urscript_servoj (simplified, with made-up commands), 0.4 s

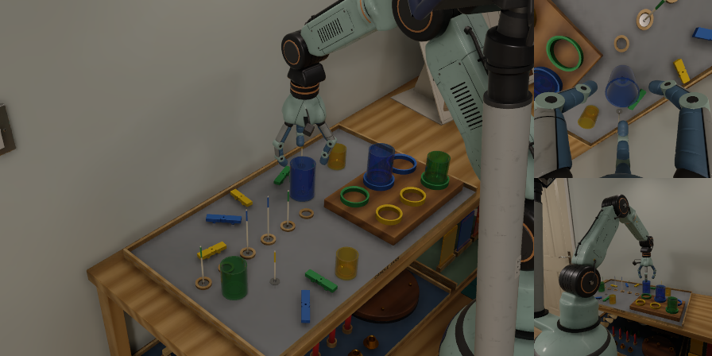R joints 7 25 93 1 52 -25, 505 -62 124, 0 0 -100, 95 31 0, 82, tips 0 -49 146, 43 25 146, -42 24 147. Torso joints 246. Base. Camera -315 882 948, 57 -58 -58, -72 -70 -1
servoj([0.1187, 0.4423, 1.6268, 0.0197, 0.9093, -0.4405])
rq_move(108)
set_thumb([0.000, -0.049, 0.146])
set_index([0.043, 0.025, 0.146])
set_middle([-0.042, 0.024, 0.147])
set_torso([0.246])
set_base([0.000, 0.000, 0.0000])

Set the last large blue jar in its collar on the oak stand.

servoj([0.1167, 0.4465, 1.6341, 0.0194, 0.8977, -0.4385])
rq_move(115)
set_thumb([0.000, -0.046, 0.146])
set_index([0.040, 0.023, 0.146])
set_middle([-0.039, 0.022, 0.147])
set_base([0.000, 0.000, -0.0001])
